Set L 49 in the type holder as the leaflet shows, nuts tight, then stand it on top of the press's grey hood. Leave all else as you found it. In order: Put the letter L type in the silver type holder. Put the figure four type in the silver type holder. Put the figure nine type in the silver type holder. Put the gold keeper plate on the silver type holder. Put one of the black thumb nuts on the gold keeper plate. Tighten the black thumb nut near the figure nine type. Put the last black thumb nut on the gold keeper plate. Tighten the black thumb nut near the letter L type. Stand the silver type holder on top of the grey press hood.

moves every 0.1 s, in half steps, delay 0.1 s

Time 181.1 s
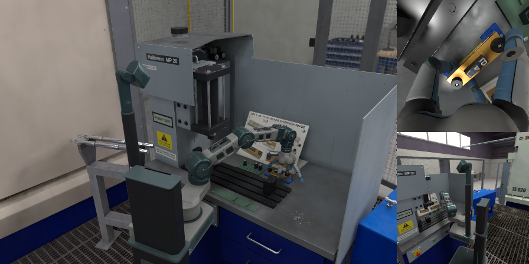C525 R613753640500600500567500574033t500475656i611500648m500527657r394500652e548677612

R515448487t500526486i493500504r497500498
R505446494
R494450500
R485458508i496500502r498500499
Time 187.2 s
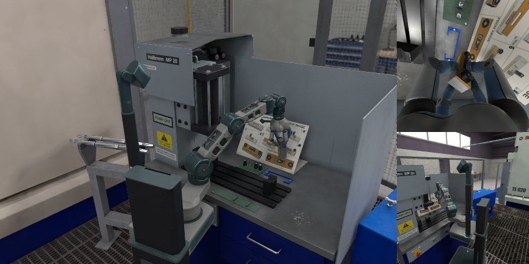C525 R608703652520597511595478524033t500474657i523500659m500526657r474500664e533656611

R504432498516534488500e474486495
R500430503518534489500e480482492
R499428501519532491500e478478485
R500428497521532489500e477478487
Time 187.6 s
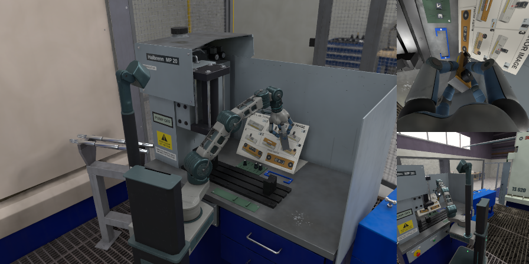C525 R609690653531594516595470496033t500474657i523500659m500526657r474500664e529653609

R497426497521532489500e475474488
R496424499522530491500e477480487
R496424496522530491500e475482486
R491424495524530489500e470480489
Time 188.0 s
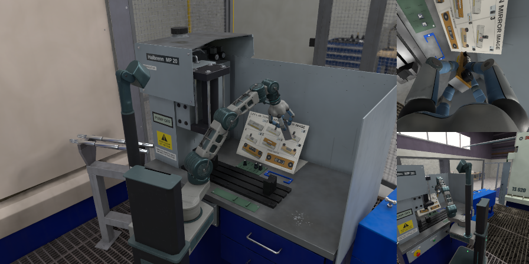C525 R610676653541589522589467469033t500474657i522500658m500526657r474500664e525649607

R487422496525528490500
R488418495526528489500
R487418491528528490500
R484418491528526490500
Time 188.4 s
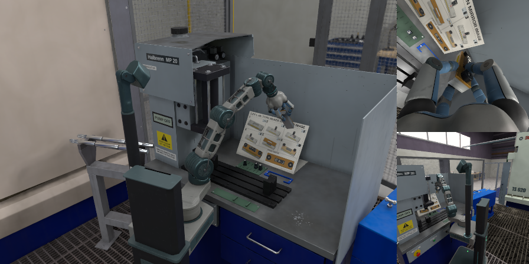C525 R608661652552581528577470444033t500474657i520500658m500526657r474500664e519645604

R481414491529524489500
R478412488531524487500
R474408487531524487500
R470406486531522487500
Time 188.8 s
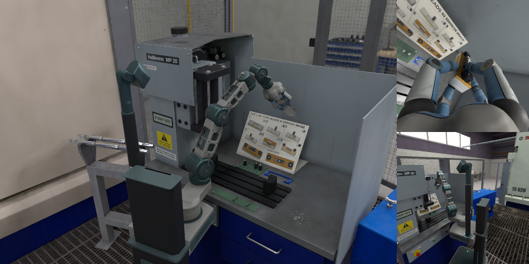C525 R605644650562571533564479426033t500474657i520500658m500526657r474500664e513642602

R461404492533518487500
R453402495532514486500
R441400503530508485500
R428404513528502482500
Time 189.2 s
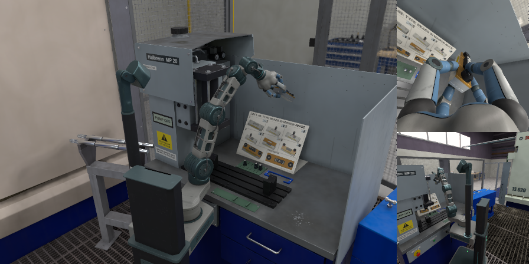C525 R597624649572558540552494415033t500474657i520500658m500526657r474500664e506640601

R423410516523496481500
R420412513516492479500e440488480
R417416514513488480500e442492480
R413420512513488480500e445494483
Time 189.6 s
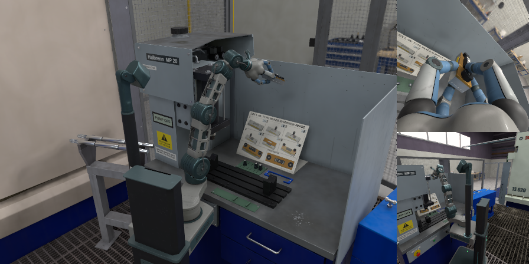C525 R581606652576542549555499416033t500474657i521500658m500526657r473500664e495637598

R413422512515486478500e446496485
R411424508516486479500e446496485
R407428507515486481500e445498483
R405430503515486481500e447500481
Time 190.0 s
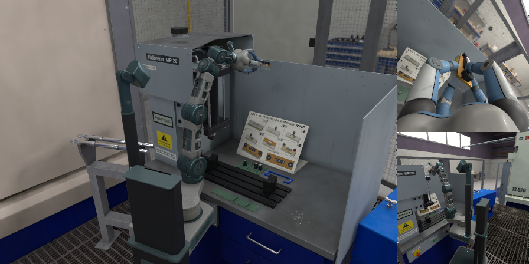C525 R562590655575527561563500422033t500474657i521500658m500526657r473500664e484636595

R404434499516486482500e448500480
R402434497515484484500e449502478
R403438493515484484500e451502477
R402440489516484485500e451504474
